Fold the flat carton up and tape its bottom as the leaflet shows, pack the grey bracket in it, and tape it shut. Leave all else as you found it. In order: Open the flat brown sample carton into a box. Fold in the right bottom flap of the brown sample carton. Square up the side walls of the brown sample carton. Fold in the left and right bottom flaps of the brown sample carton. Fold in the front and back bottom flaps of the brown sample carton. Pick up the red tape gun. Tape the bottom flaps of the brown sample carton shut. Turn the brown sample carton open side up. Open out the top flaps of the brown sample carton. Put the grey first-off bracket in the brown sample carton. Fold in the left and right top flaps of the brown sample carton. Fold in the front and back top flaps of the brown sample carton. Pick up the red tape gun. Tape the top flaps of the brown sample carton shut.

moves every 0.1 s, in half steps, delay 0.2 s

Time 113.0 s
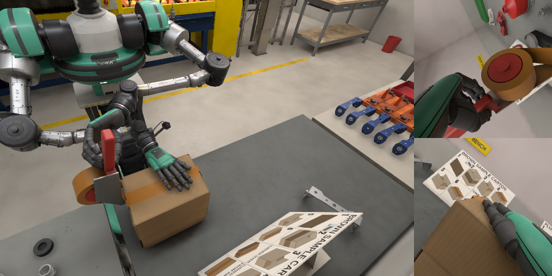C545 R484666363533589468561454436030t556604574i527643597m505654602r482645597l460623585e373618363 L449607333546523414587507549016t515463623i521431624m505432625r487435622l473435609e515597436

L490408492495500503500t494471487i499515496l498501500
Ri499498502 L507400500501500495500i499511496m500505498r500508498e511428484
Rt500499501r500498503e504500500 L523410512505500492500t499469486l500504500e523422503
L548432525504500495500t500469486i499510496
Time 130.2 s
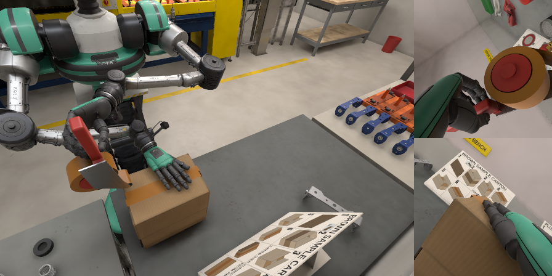C545 R482667363534589468562454436030t555604574i527644597m504654602r482645598l459625583e374614360 L445592331550513415586505551016t509466624i523437623m506434625r487433622l471431610e511595430

Rm500497503 L577456540t500469486i498511496r501508497l500502499e550472568
Ri499498502r500498502 L591476548e553484589
Rt502499501 L599488553e551488605
Ri500499502m500498502 L600492555t501470487i499512496r501507498l500504500e546486617
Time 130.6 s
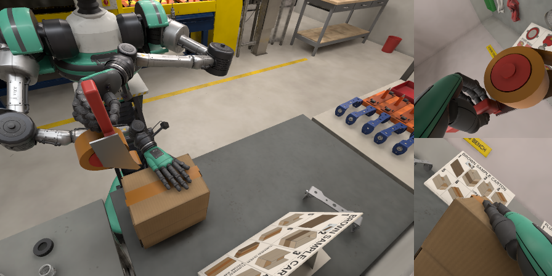C545 R483666363534588468562453437029t555604575i527643597m504653603r482645598l459625583e374614360 L457577338550513415586503551016t509466624i522436624m505434625r487433622l471432609e522586444

R497522499i500498502 L600492555e534484620
R496518498i500499502 L602492554t502469487l500503500e525484625
R496512498t502499500m501498501 L604492554e514478629
R497504499m501498501r500499501 L605496556499498503500t503469487e502478629
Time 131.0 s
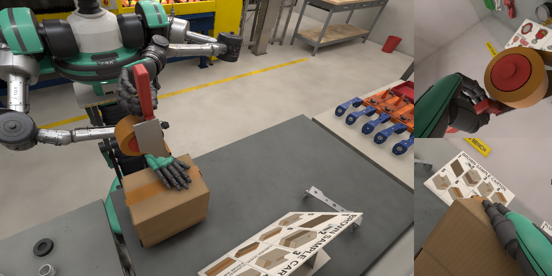C545 R483666363534588468561453436029t556604575i526643597m504653603r482645598l459625583e374614361 L475575349550513414586504551016t510466624i521436624m505434624r487433622l471432609e529583461

R497492499t501499500i501500500m501498500 L603490555498498504500
R496478500i500499501m500499499 L591496551497500507500
R489454497t499501500i501500500m500500498r500501499e491474485 L572496539496500509500
R476440491502500503500i500501498e480462477 L553500527497502511500t503470486i499514495
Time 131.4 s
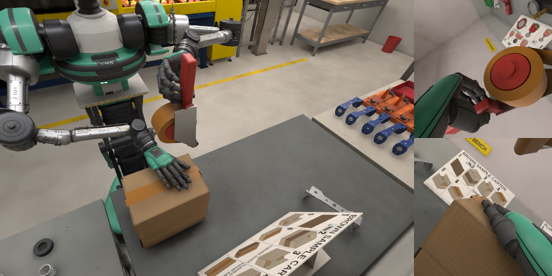C545 R482666363533589468562454436030t557603575i527643598m504653604r482644599l459625583e374613360 L496574360550513415586505551016t511466624i522435624m505434625r487433622l471433609e530579487

R457442482508498509500m500500501 L538502513505506509500
R437452472511496514500t499501500m500500501 L530500503510508506500t504469486
R424454466514494515500 L528502493512510505500
R416456464514494515500m500501499e413442479 L527504486512512505500
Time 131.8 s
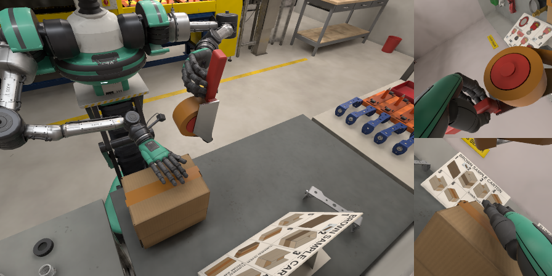C545 R478656361530591470564458436029t556604575i527643597m505652602r482645598l459625583e370607356 L508574366548515413586510549016t511466624i521435624m505434625r487433622l471433609e527577500

R413456463515496517500t497501500 L524506481513514506500
R413458463515496517500i500500501 L520508479513514506500t505470487l500501500
R413456463515496517500t501500500 L516508476513514506500
R411456464515494517500 L513504478513514506500
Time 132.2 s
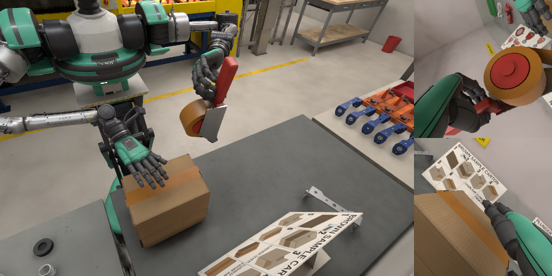C545 R461647355521596479570471435029t555604574i527644596m505653602r482645598l459625583e352596352 L513576363540524412590508543016t512466624i521435624m505434625r487433622l471433609e527577498

R411456464515494517500t501500500i500501499 L511504479513512506500
R410458463515496517500t501500500e418454526 L511504479512512505500
R412456461515496517500t499500500i500501498e427456529 L511504479513512506500
R413456463515494517500t501500500e433460533 L511504479513514506500t505469486m500505499l500501500
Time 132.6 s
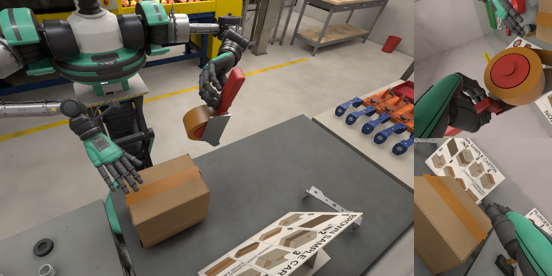C545 R443639348510599490575486436030t556604574i527644597m505653602r482645598l459625583e334587355 L516578358530534411593508535016t513466624i521435624m505434624r487434621l472433609e529577490

R413456463515494517500t499500500 L514504480513514506500
R413458463515496517500i500501498 L514506480513512506500
R412458461515496517500t499500500i500501498 L513502478512512505500
R412458461515496517500 L511504479512512505500e501492455
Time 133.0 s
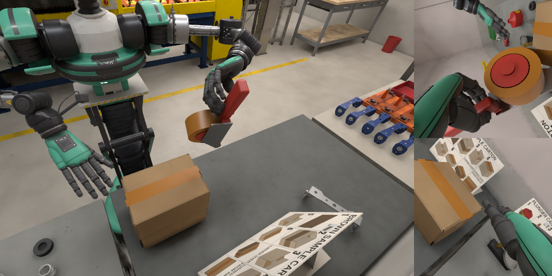C545 R422629340498600500579502438029t556604574i527642598m505653602r482645598l459625583e317578364 L519580354519544412596509526016t514465624i522434624m505433625r488434621l472434609e530578480

R410458463515494517500 L513504478513512506500
R420462466514494515500 L512504481513512506500t505470486i499517494r500505499
R450476478 L507502489
R482492492503500505500
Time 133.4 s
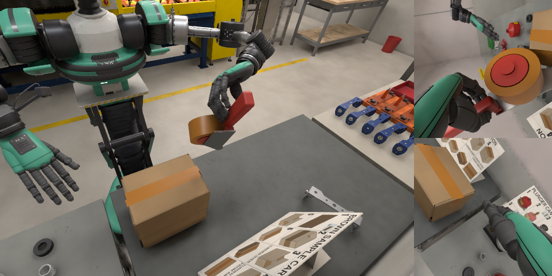C545 R406622333488599509580515441028t555604574i526641600m505653602r482645598l459625583e311576368 L521581350511551415598510519016t514465624i522434624m505433625r488434621l472434609e530577473

R498498501
hold
hold
hold
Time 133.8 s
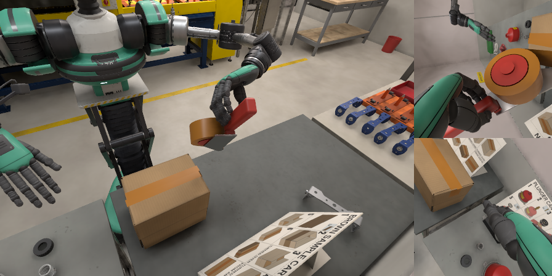C545 R400619331483598512580521443028t555604574i526641600m505653602r482645598l459625583e310576370 L522582348508554416598510516016t515465624i522433624m505433625r487434621l472434609e530577469

R497500499 L497496502
L495496503
hold
hold
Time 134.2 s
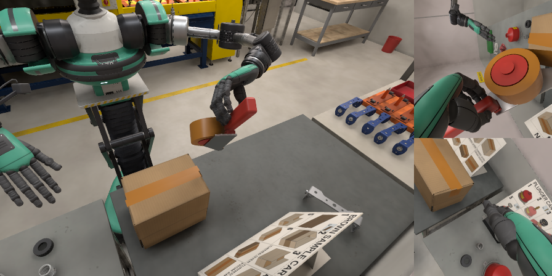C545 R400619331483598512580521443028t555604574i526641600m505653602r482645598l459625583e310576370 L522582348508554416598510516016t515465624i522433624m505433625r487434621l472434609e530577469

hold
Ll501500500 B501502504
L498498501 B503508517
B505516535
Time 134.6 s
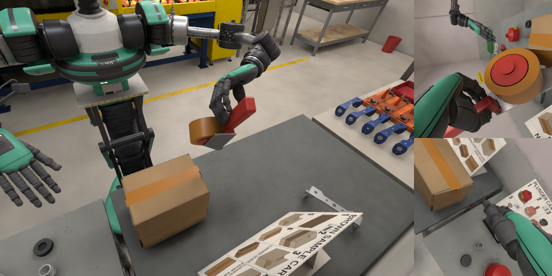C545 R400619331483598512579521443028t555604574i526641600m505653602r482645598l459625583e310576370 L521582348508554416598510516016t515465624i522433624m505433625r487434621l472434609e530577470

Lt505471487l500502500 B508524551
B509530562
B510532567
L506500506501502502500i499519493m499506498r501505498l498499500 B509531564
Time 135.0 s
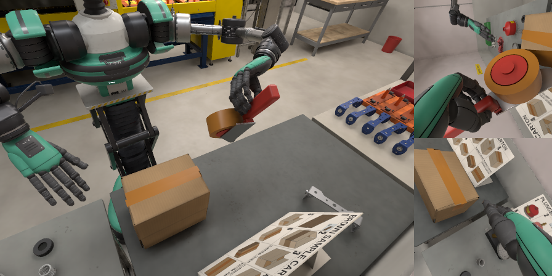C545 R419619332482598510585520452028t555604574i526641600m505653602r482645598l459625583e323576363 L538581362518554418596510527016t515464624i522433625m505433625r487435621l473434609e534577481

B509526555
B506519541
Li498518493r500504499l501500500 B503509522
hold
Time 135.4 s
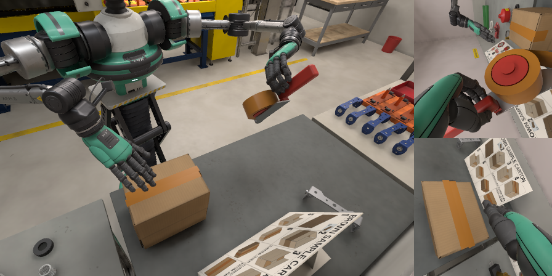C545 R454619340480598507592521467028t555604574i526641600m505653602r482645598l459625583e353576353 L566582390530554422590511542016t516465624i522433625m504433625r488435621l471434609e540577506

hold
L492494495
hold
hold
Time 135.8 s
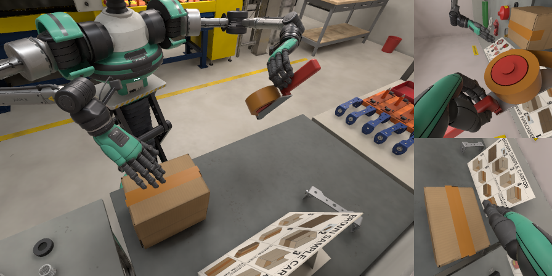C545 R456619340480598506593521469028t555604574i526641600m505653602r482645598l459625583e359576351 L567582393532555423589510544016t516464624i521433624m504433625r487435621l472434609e540577511

hold
hold
hold
L496498509492486498500
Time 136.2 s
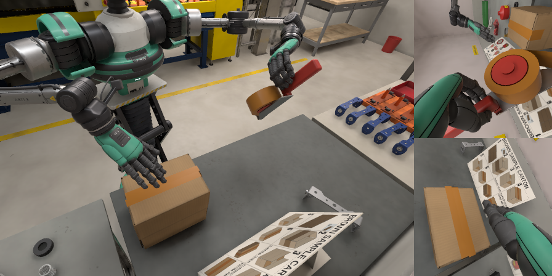C545 R457619341480598506593521469028t555604574i526641600m505653602r482645598l459625583e359576351 L568582393532555422589510544016t515464624i521433624m504433625r487435621l472434609e540577511

L498500520484472496500
L500502531478466494500
L498500532478466494500
L497500530478466494500
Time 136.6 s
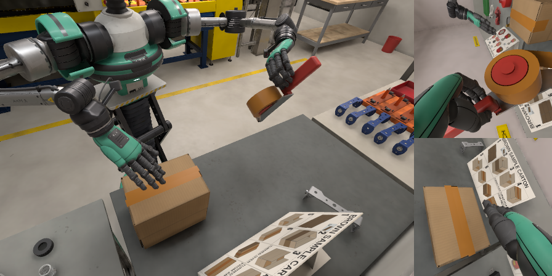C545 R456619340480598507593521469028t555604574i526641600m505653602r482645598l459625583e359576351 L568582395543548423583512554016t515464624i521433624m504433625r487435621l472434609e538578517

L496500525478468494500
L498504520481476495500
L499502514486482497500
L500504512492486498500
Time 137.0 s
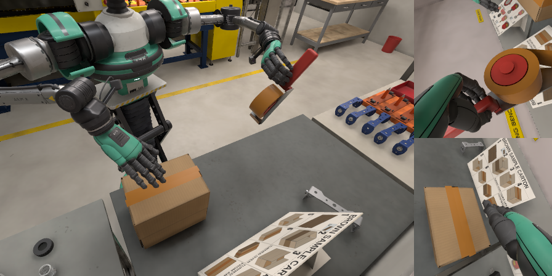C545 R457619341480598506593521469028t555604574i526641600m505653602r482645598l459625583e359576351 L569582401562534429570518570016t515465624i521433624m504433625r487434621l472434609e533578530

L500504512492488498500
L499506510492488498500t503472487r501504499l500501500
L496508509492488498500
L497506507493490500500t504471487i499519492l499500500
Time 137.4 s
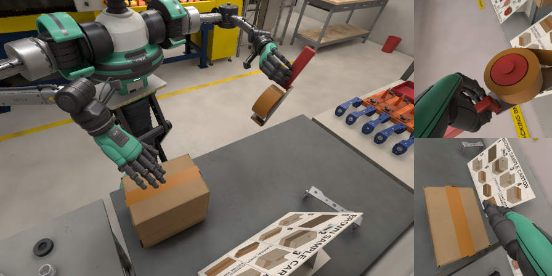C545 R457619340480598506593521469028t555604574i526641600m505653602r482645598l459625583e359576351 L569583404569528434563521575016t515465624i521433624m504433625r487434621l472434609e531578534

L497508507493490500500
L499508505493490500500
L500510507492490498500
L500506507492490498500
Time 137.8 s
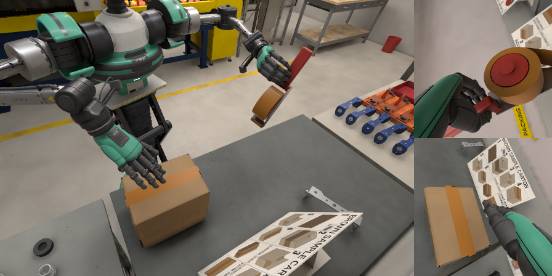C545 R457619340480598506593521469028t555604574i526641600m505653602r482645598l459625583e359576351 L569586405575524438557524578016t515465624i521434624m504434625r488434621l471433610e530581536

L500508507492490498500
L500516507492486498500
L499530510486482497500
L498544513484478496500e489550502
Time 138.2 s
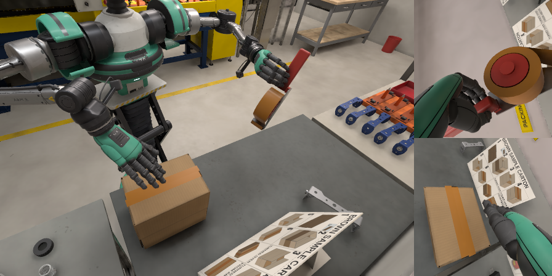C545 R457619340480598506593521469028t555604574i526641600m505653602r482645598l459625583e359576351 L569588407579520442553527581016t515465624i521434624m504434625r488434621l471433610e529585537

L501562513481476495500e486564497
L501580513481474495500e480580491
L500600516481472495500e469600486
L500610516484472496500t506470487i499517494l501501500e459604482
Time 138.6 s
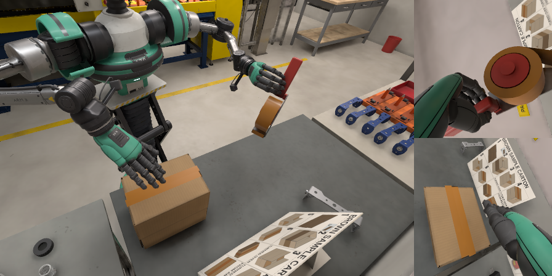C545 R457619340480598506593521469028t555604574i526641600m505653602r482645598l459625583e359576351 L570601410588511455539536585016t514465624i521434623m504434625r488434621l471433610e526599537

L498610513488476503500e458592481
L498604508490482511500e464572479
L498600504494486522500e473552481
L498600501499490533500e480540482
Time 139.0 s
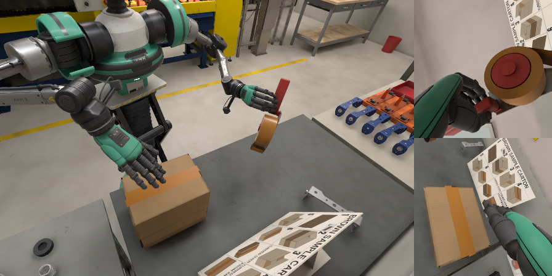C545 R457619340480598506593521469028t555604574i526642600m505653602r482645598l459625583e359576351 L570620413594509468525544586016t514466624i522435623m504434625r488434621l472433610e520614534

L499594498499490538500e484530481
L499588498498490540500
L499572498498490540500
L500560500499490542500
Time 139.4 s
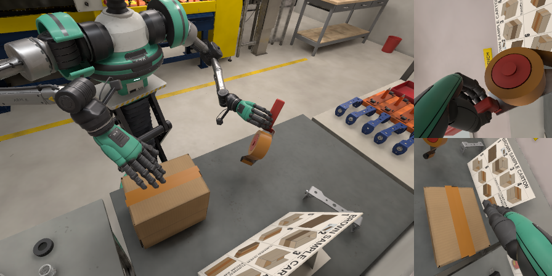C545 R457619340480598506593521469029t555604574i526642600m505653602r482645598l459625583e359576351 L570642413592529475508548587016t514466624i522435623m504434625r488434621l472433610e515623530

L500546500499490542500
L500534500498490540500
L502528499498490540500
L502526499498490540500
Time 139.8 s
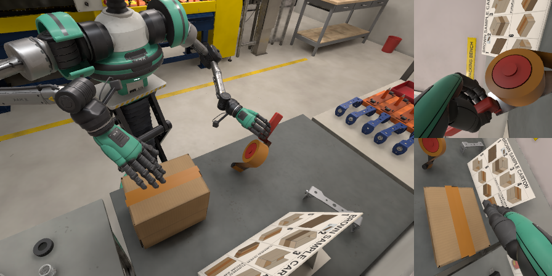C545 R457619340480598506593521469029t555604574i526642599m505653602r482645598l459625583e359576351 L570655413582555482488547587016t514466624i522435624m504434625r488434621l472433610e514626527

L502528499498492540500
L502532499498492540500
L503534501498490540500
L504538500498490540500
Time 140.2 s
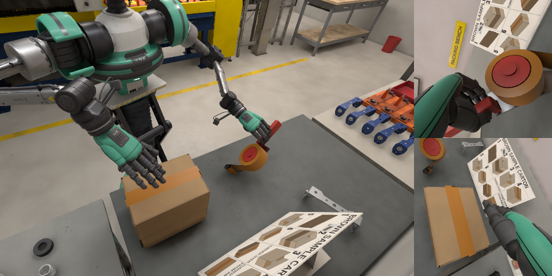C545 R457619340480598506593521469029t555604574i526642599m505653602r482645598l459625583e359576351 L570662413564576487469541586016t515465624i522434624m504434625r488434621l472434610e517625525

L504542500498490540500t507470487i498518493
L504544500498490540500
L504546500498490540500
L504546500498490540500
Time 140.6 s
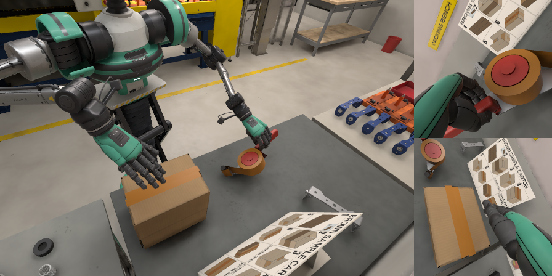C545 R457619340480598506593521469029t555604574i526642599m505653602r482645598l459625583e359576351 L571672413541591491453530583016t515465624i520434624m504434625r488435621l472434610e520624521

L505548501500490539500
L504548500499490538500
L504548500500492535500t504471487
L504540500498492529500
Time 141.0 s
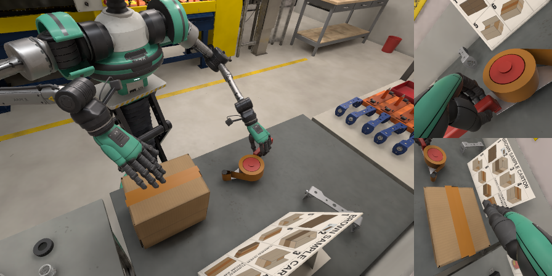C545 R457619340480598506593521469029t555604574i526642599m505653602r482645598l459625583e359576351 L571683413514599493441514580016t517464624i520433624m504434625r488436621l472434610e522624516

L503520501498496515500
hold
L499500503
Lt503472487m501505499r500502500
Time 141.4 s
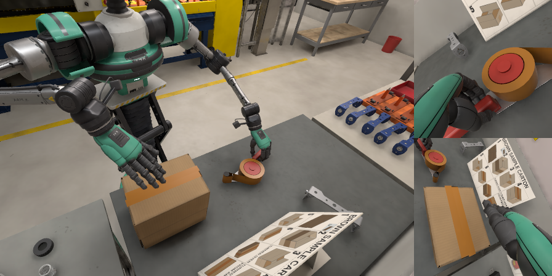C545 R457619340480598506593521469029t555604574i526642599m505653602r482645598l459625583e359576351 L571689413497600493437504577016t517464624i519433624m504434625r488436621l472434610e523624511

Lt501481493i500513496m501504499r500501500
Lt500495499i500503500m500501500
Lt500501500i500499500m499499500r500499500l500499500
Lt500501500i500499500m499498500r500498500l500498500
Lt500501500i500498500m500498500r500497500l500497500
L500502500t500502500i500498500m500497500r500497500l500497500
Lt499510500i500493501m500494500r500493500l500492500
Lt499514500i501491501m500493500r500493500l500492500
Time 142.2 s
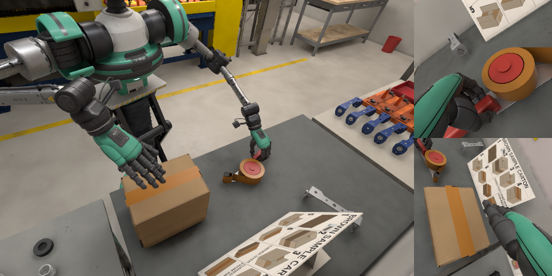C545 R456619340480598506593521469029t555604574i526642599m505653602r482645598l459625583e359576351 L571689413498600493437504577020t517467625i519430624m504432625r488434621l472432610e522624512

Lm500496500
Ri500502497 Li501498500m500499500
Ri500501498 Li501502500m500501500
Ri501502497 Lt499500500i500503500
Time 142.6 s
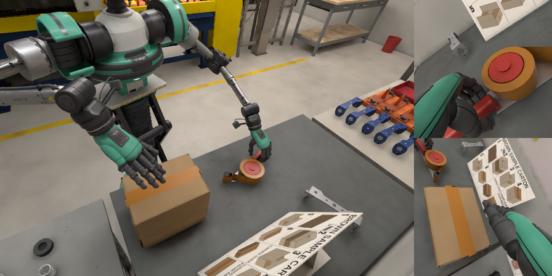C545 R456619340480598506593521469029t555604574i526642599m505653602r482645598l459625583e359576351 L571690413498600493436504577041t516480625i520421626m504425625r488426621l472424610e522624511

Li500504500
Ri500503497 Li500503500
hold
Ri500503497
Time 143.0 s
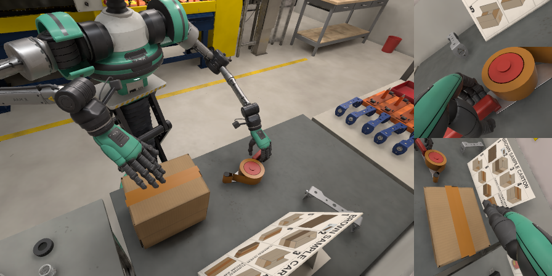C545 R456619340480598506593521469028t555604574i527641600m505653602r482645598l459625583e359576351 L571690413498600493436504577040t515480625i521424625m504426625r488426621l472423610e522624511

Ri500502497
hold
hold
Ri500501498 L501500502
